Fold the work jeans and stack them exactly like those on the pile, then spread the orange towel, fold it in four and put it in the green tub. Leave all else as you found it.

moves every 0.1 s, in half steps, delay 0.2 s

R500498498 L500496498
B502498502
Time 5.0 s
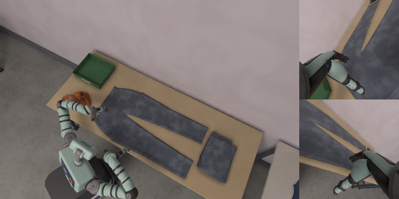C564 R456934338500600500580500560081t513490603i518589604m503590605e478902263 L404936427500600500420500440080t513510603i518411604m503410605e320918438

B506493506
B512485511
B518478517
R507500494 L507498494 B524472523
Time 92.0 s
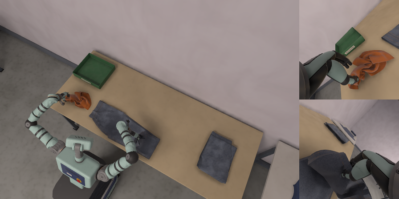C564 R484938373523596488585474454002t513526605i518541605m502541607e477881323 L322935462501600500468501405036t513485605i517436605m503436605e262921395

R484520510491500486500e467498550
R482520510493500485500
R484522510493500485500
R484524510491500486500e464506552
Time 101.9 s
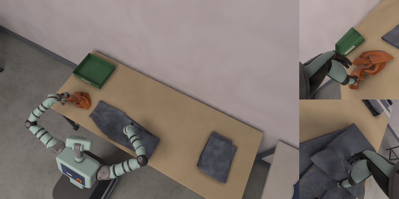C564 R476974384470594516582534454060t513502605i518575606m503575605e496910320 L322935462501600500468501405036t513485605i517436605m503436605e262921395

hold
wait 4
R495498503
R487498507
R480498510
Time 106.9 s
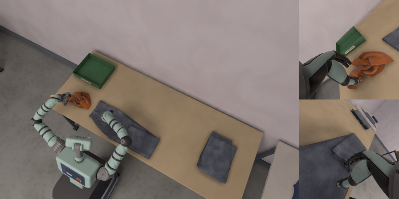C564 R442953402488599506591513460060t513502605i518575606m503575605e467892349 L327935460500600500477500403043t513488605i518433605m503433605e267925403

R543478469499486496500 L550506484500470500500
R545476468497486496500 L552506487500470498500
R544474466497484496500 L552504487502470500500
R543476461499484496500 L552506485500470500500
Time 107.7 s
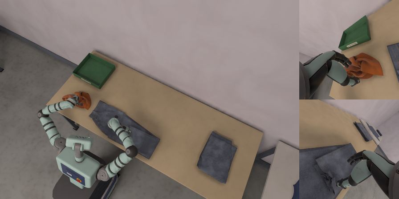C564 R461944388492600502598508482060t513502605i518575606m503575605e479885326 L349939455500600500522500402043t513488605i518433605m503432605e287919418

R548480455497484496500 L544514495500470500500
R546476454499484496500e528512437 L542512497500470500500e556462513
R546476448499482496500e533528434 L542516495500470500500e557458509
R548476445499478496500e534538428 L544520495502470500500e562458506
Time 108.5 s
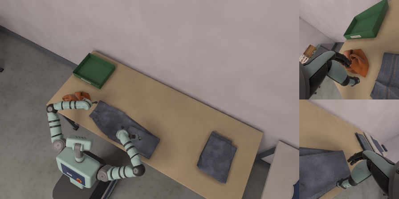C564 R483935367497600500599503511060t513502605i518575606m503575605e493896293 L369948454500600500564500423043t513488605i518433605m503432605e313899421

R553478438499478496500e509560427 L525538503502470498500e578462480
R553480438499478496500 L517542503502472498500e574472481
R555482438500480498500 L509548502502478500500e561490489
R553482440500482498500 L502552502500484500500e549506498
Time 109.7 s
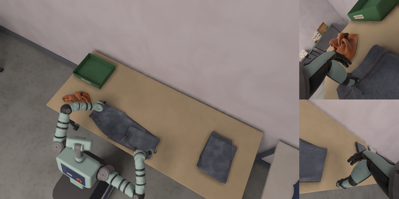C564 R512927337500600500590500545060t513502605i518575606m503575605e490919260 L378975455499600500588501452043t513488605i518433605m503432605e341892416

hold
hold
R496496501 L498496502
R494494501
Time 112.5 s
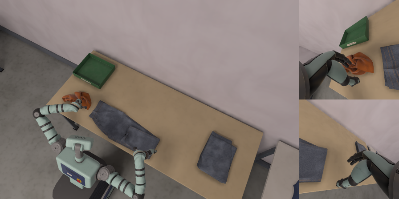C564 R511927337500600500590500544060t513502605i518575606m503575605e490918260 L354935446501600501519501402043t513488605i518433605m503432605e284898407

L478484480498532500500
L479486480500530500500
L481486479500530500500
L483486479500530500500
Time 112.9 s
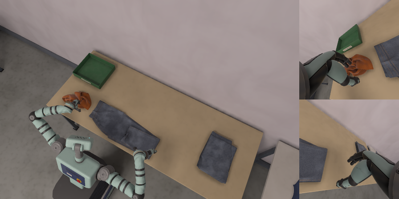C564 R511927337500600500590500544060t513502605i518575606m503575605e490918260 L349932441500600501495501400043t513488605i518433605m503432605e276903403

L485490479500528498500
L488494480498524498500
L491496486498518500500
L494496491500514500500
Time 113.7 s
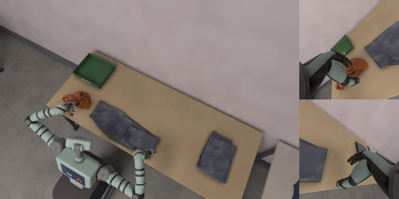C564 R511927337500600500590500544060t513502605i518575606m503575605e490918261 L346930436501600500468501405043t513488605i518433605m503432605e268909397

B500503500
B501510500
B503520500
B505530499
B506540499
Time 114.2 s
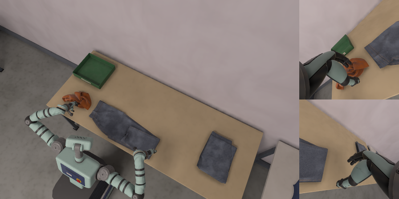C564 R510927338500600500590500544060t513502605i518575606m503575605e486918263 L344929437500600501468501405043t513488605i518433605m503432605e264909400

B507548500
B508554499
R498496498 B509560499
B509563499
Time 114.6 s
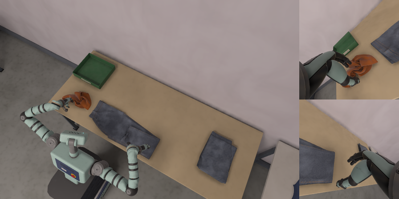C564 R493927350500600500590500544060t513502605i518575606m503575605e469918275 L328930449501600500468501405043t513488605i518433605m503432605e248909413

B509565499
B509565499
B509563499
B509559500
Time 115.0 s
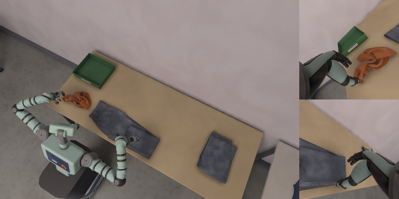C564 R471927366500600500590500544060t513502605i518575606m503575605e446918292 L306930466501600500467501405043t513488605i518433605m503432605e225909430

B508554500
B507547499
B505538499
B504529500
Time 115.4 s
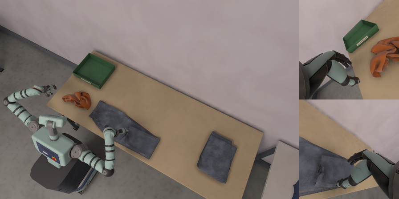C564 R450926382500600500590500544060t513502605i518575606m503575605e426918306 L285930482501600500467500406043t513488605i518433605m503432605e206909445

B503519500
B501509500
hold
hold
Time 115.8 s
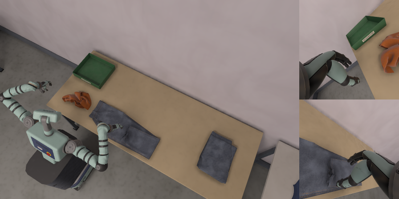C564 R440926388500600500590500544060t513502605i518575606m503575605e419918312 L276930489501600500467501406043t513488605i518433605m503432605e198909450

hold
hold
hold
hold
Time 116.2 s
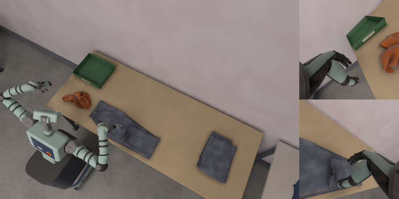C564 R441927388500600500590500544060t513502605i518575606m503575605e419918312 L276930488501600500467501406043t513488605i518433605m503432605e198909450

hold
R491498508500504500500i500499500m500498500
R480498521500508500500t500504500i500496500m500495500
R468498535500510500500
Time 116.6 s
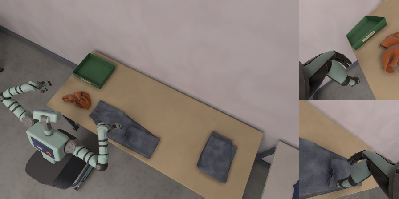C564 R441927388500600500590500543060t513502605i518575606m503575605e419918313 L276930488501600500467501406043t513488605i518433605m503432605e198909450

R458500545500514500500i500496500m500495500
R448504556500518500500t500504500i500496500m500496500
R443506561500522500500i500496500
R443508563500522500500t500504500
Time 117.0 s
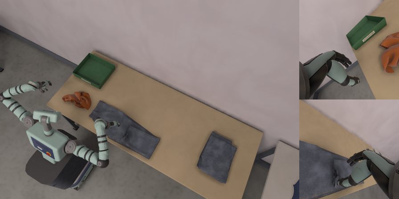C564 R433927397500600500594500534052t513506605i518571606m503570605e423912323 L276930488501600500467501406043t513488605i518433605m503432605e198909450

R443512561502522500500t500501500i500499500m500499500
R443514561502522502500t500507499i500495499m500497499e500458590
R443516559500520502500t499500500i500499500m500499500e489450586
R442514557500520500500t500501500i500501500m500501500e484454589
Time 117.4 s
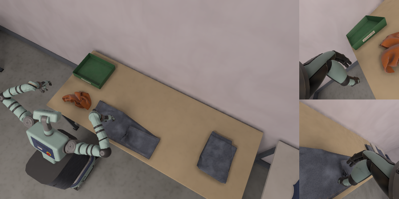C564 R421931411500600500598500517045t513509605i518568606m503567605e425903342 L276930488501600500467501406043t513488605i518433605m503432605e198909450

R444516556502522500500t500499500e478460590
R446520556502522500500e471466590
R446520556500522500500e466470591
R443522559500522500500e458474594
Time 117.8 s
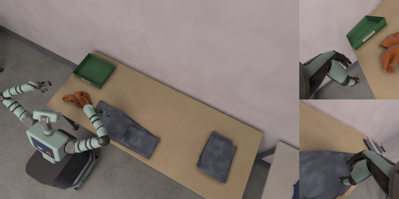C564 R408935425500600500600500501043t513511605i518567605m503567605e420893362 L276930488501600500467501406043t513488605i518433605m503432605e198909450

R439524560502522500500e450480596
R435528560502524500500e447492599
R435532562502524498500
R438538558502524498500
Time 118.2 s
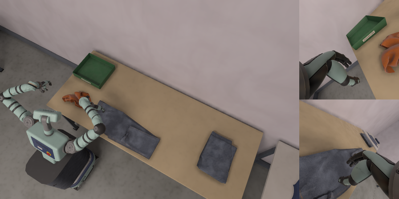C564 R395941438501600499598499483044t513511604i518568605m503568605e409888383 L276930488501600500467501406043t513488605i518433605m503432605e198909450

R443544552502524500500e444524585
R454548542502522500500
R466550532502522500500
R480556521502516500500
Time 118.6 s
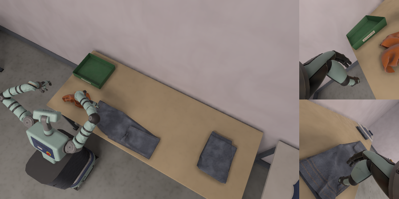C564 R382950451503600498593497464044t513511604i518568605m503568605e397893401 L276930488501600500467501406043t513488605i518433605m503432605e198909450

R489564508500510500500
R495568503500506502500
R498564502502504502500
R500550500
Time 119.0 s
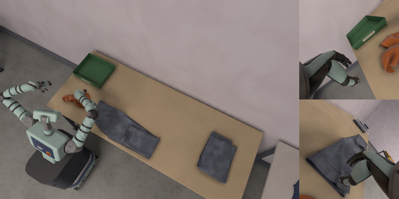C564 R377964456503600498589496454044t513511604i518568605m503568605e395903410 L276930488501600500467501406043t513488605i518433605m503432605e198909450

R499534496500502500500
R499516496
hold
hold
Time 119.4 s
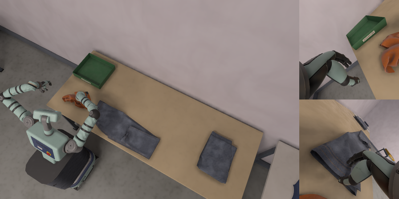C564 R377975456503600498587496452044t513511604i518568605m503568605e395909412 L276930488501600500467501406043t513488605i518433605m503432605e198909450

hold
hold
R504498497
R505498495
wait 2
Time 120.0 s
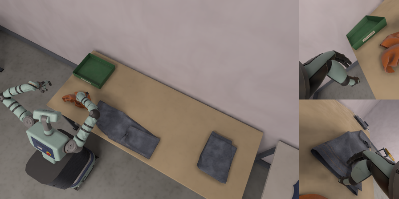C564 R377975456503600498588496452044t513511604i518568605m503568605e396909412 L276930488501600500467501406043t513488605i518433605m503432605e198909450

hold
R500504498
R500512500500500498500
R502514500499500496500
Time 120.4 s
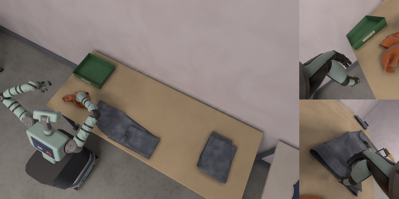C564 R377976456503600498588496452044t513511604i518568605m503568605e396909412 L276930488501600500467501406043t513488605i518433605m503432605e198909450

R502514498
R500514498500500498500e500522508
R500512500
R502506500500500498500
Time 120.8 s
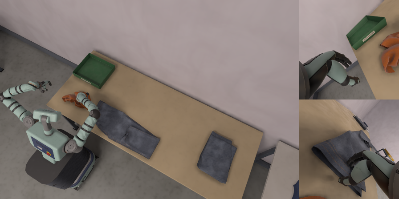C564 R377979456505600497587494452044t513511604i518568605m503568605e395912413 L276930488501600500467501406043t513488605i518433605m503432605e198909450

R502500498
hold
hold
R501500496
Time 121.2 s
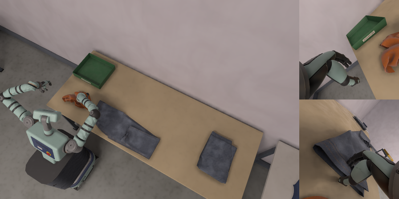C564 R377981456506600497587493452044t513511604i518568605m503568605e395913414 L276930488501600500467501406043t513488605i518433605m503432605e198909450

R501502496
hold
R500500498
R502502498
R502502498
Ri499500500m500500501
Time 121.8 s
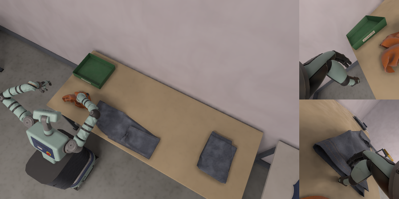C564 R377981456507600497587493452044t513511604i518567605m503568605e395914414 L276930488501600500467501406043t513488605i518433605m503432605e198909450

R502502498
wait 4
Rt500505500i500495500m500495500
R503504495
R505502495t500505500m500495500
R505502495t500504500i500495500m500495500
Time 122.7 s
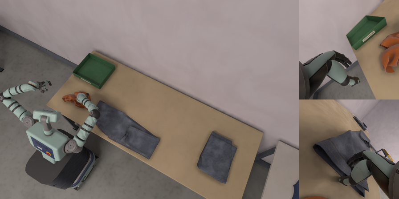C564 R378981456507600497587492452038t513514604i517565605m503565605e395914414 L276930488501600500467501406043t513488605i518433605m503432605e198909450

Rt500504500i500495500m500495500
R504502497t500504500i500495500
R505504495t500504500i500495500m500496500
R505504495t500504500i500495500m500496500
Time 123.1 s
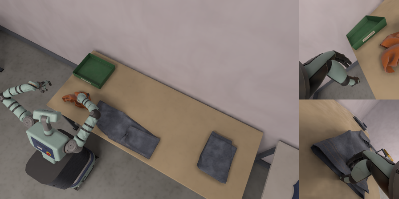C564 R379981456507600497587492452030t513518605i518561605m503561605e396913413 L276930488501600500467501406043t513488605i518433605m503432605e198909450

R505502497t500505500i500495500m500496501
R505502497t500505500i500495500m500496501
R505504495t500506500i500494500m500496501
R505504495i500494500m500495500
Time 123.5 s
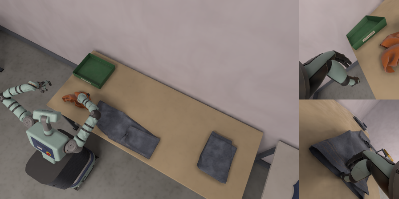C564 R380981455507600497587492452024t513521605i518557606m503557605e397913413 L276930488501600500467501406043t513488605i518433605m503432605e198909450

R505502497t500503500i500493500m500494500
R505504497t500503499i500492499m500494500
R505504495t500503499i500491499m500494500
R505504495t501511498i500493498m500498499
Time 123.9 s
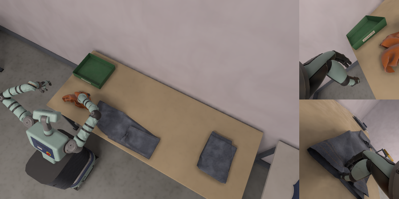C564 R380981455507600497587493452021t513520606i518553606m503553606e398913412 L276930488501600500467501406043t513488605i518433605m503432605e198909450

Rt502524493i499487495m500495497
R504502497t503534487i499482491m501492495
R502502498t504531486i499482491m501491496
Rt503525488
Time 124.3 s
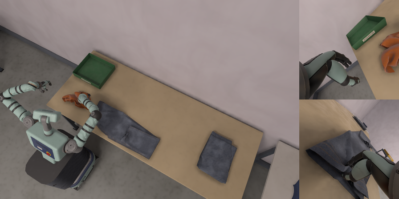C564 R381981454507600497587493452004t513531603i519546604m503549604e398913412 L276930488501600500467501406043t513488605i518433605m503432605e198909450

hold
Rt504524488i499483492
Rt505525488m500492497
hold
Ri500482491
Rt505525487i500481491m501491497
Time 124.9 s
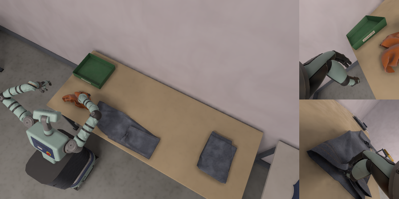C564 R381981454507600497587493452001t511533603i517545604m503548604e398913412 L276930488501600500467501406043t513488605i518433605m503432605e198909450

hold
R501500496500500502500t505526487
R504494497m500491496
R505484495501500504500
R507476494i498481491m500491496
R507470493503500504500t505527487
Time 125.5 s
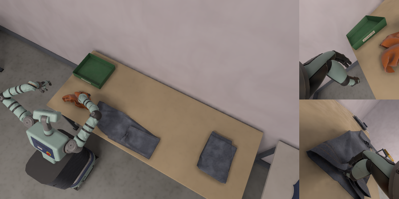C564 R381980454506600497587494452001t512532603i518545605m504547604e399912411 L276930488501600500467501406043t513488605i518433605m503432605e198909450

R508464490503500505500t505527486m501491496
R513462491503498505500i497481490
R514462491501500506500t505528486
R514462489501500506500
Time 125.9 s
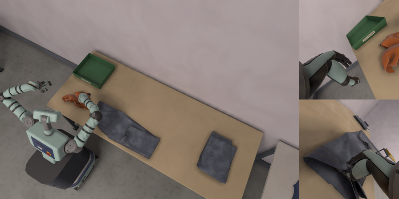C564 R383973453502600499588498452000t511533603i519544605m504546604e402907407 L276930488501600500467501406043t513488605i518433605m503432605e198909450

R514464489503500505500i497481490
R516468490503500505500m500490495
R514470491503500505500
R513476491503500504500i497480490
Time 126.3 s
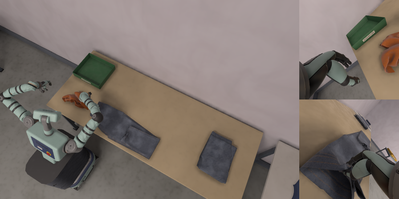C564 R386966452498600501588502452000t511533604i518544605m504547605e405903401 L276930488501600500467501406043t513488605i518433605m503432605e198909450

R509482492
R505490495500500502500
Rt506529485
hold
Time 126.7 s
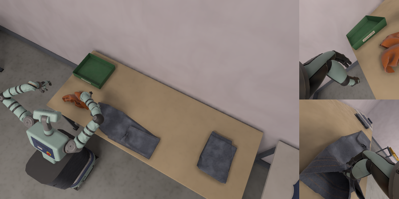C564 R388961450496600502588505452000t511533604i518543605m503546605e406901398 L276930488501600500467501406043t513488605i518433605m503432605e198909450

hold
R503488495
R507478493502500502500
R512470489503500504500
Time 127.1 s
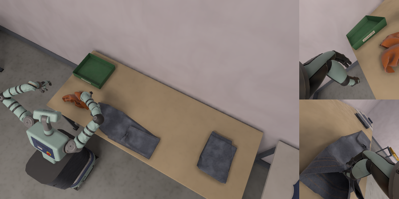C564 R389961450495600502588506452000t511533604i518543605m503546605e406900398 L276930488501600500467501406043t513488605i518433605m503432605e198909450

R518462488503500505500
R521452485503500505500
R525448483503500505500
R527448482504500507500
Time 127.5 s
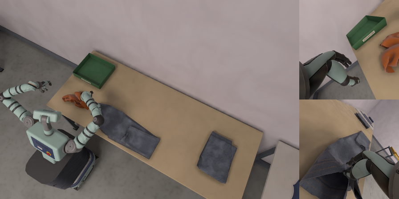C564 R392954449492600504587509452000t511533604i518543605m503546605e409896392 L276930488501600500467501406043t513488605i518433605m503432605e198909450

R527448482504500507500
R527448482503500505500e510488469
R529450482503500505500
R531452481504500507500
